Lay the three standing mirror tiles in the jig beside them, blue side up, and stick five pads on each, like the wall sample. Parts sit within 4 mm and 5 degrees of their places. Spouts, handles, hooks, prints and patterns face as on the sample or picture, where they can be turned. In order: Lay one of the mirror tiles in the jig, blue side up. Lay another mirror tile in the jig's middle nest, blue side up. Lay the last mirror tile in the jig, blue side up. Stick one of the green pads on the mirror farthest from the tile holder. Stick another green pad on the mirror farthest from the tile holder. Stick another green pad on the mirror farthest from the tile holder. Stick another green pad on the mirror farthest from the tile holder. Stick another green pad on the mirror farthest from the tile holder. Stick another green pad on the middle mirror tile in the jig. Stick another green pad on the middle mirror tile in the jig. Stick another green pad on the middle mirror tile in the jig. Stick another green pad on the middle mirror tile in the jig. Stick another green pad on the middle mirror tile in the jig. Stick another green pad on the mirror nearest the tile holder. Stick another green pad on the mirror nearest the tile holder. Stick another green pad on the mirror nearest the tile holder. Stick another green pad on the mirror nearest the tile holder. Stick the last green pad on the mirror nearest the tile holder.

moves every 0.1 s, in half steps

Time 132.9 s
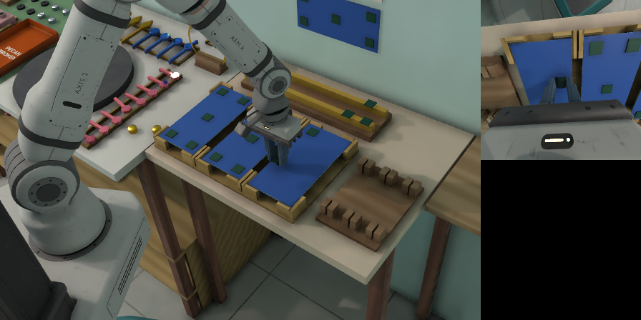C545 R494731472500600499423501563021e446595450

R445510438502500501500
R460520454
R479524475
R492520491499500502500
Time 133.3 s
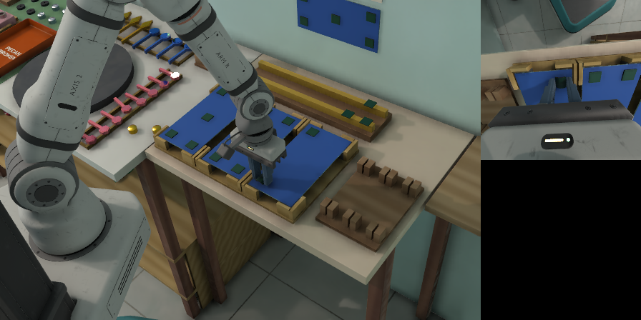C545 R485735462500600500423500563021e444593445

hold
R500504500
hold
hold
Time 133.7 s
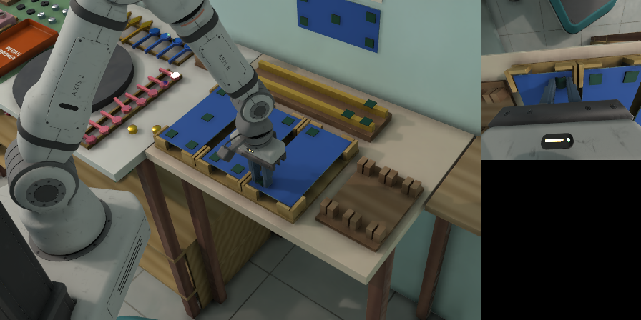C545 R485736462499600500423500563021e445594446

hold
R500498500500500500507
hold
R500500500
hold
